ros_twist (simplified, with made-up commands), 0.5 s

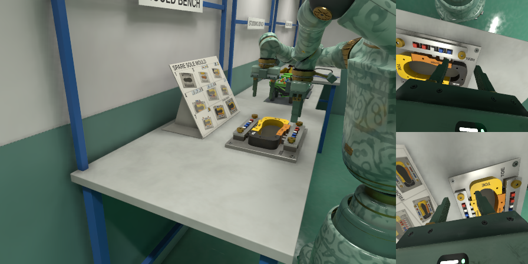R 419 -300 141, 1 0 -100, -93 37 -1, 60. L 336 -24 139, 0 0 -100, 36 93 0, 60. Base. Camera 563 858 409, 11 -92 -37, -99 -12 3

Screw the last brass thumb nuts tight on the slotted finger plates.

right_twist: {linear: {x: -0.002, y: -0.003, z: 0.001}, angular: {x: 0.00, y: 0.00, z: 0.01}}
right_gripper: {position: 0.060}
left_twist: {linear: {x: 0.001, y: 0.000, z: 0.003}, angular: {x: 0.00, y: 0.00, z: 0.00}}
left_gripper: {position: 0.060}
cmd_vel: {linear: {x: 0.000, y: 0.000}, angular: {z: 0.000}}
